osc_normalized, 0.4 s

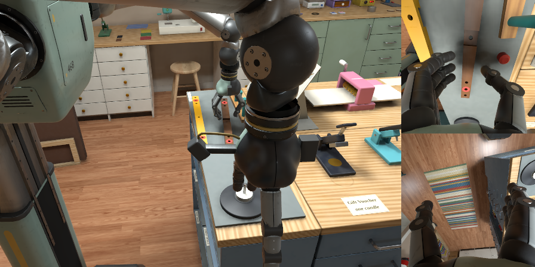R 483 -380 1205, 0 -1 -100, 0 100 -1, 126, tips 0 -75 145, 23 74 147, 0 74 147, -23 74 147. L 509 389 943, -1 -1 -100, 100 -2 -1, 45, tips 0 32 145, 23 -31 147, 0 -31 147, -23 -31 147. Base. Camera 401 -687 1544, 0 84 -54, 100 -1 -2

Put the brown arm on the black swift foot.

[0.003, -0.003, -0.002, 0.000, 0.000, 0.000, -1.00, 0.000, 0.000, 0.000, 0.000, 0.000, 0.000, 0.000, 0.000, 0.000, 0.000, 0.000, 0.000, 0.003, -0.002, -0.027, 0.000, 0.000, 0.000, 0.27, 0.000, 0.000, 0.000, 0.000, 0.000, 0.000, 0.000, 0.000, 0.000, 0.000, 0.000, 0.000, 0.000, 0.000, 0.000]
